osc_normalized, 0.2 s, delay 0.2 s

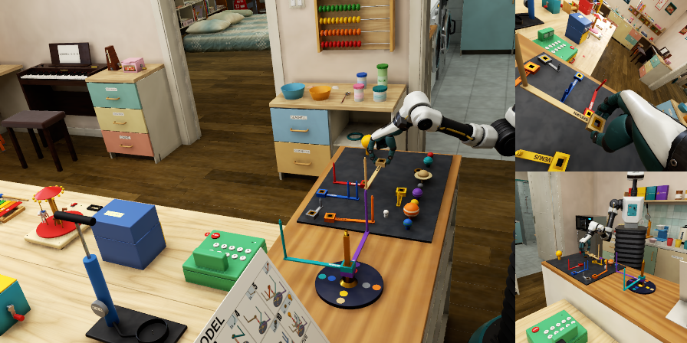R 503 -326 118, 5 7 -100, 82 -58 1, 26, tips 15 26 124, 24 67 126, 6 67 125, -10 41 57, -22 41 52. Base. Camera 953 1098 894, -2 -89 -46, -99 9 -13

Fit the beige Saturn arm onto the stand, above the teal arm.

[0.167, 0.101, 0.223, 0.001, -0.002, -0.123, 0.77, 0.000, 0.000, 0.000, 0.000, 0.000, 0.000, 0.000, 0.000, 0.000, 0.000, 0.000, 0.000, 0.000, 0.000, 0.000, 0.000, 0.000, 0.000]
